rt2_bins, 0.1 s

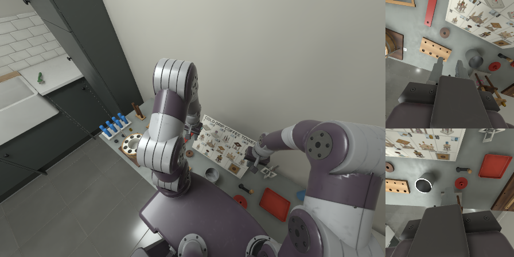R 371 -25 305, -1 0 -100, 30 -96 0, 0. L 312 300 318, 1 0 -100, 25 -97 0, 33. Base. Head 39 54. Camera -3 47 960, 45 36 -81, 63 -78 0

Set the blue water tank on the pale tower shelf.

0 133 119 130 128 128 128 214 128 128 128 128 128 128 165 128 128 128 128 128
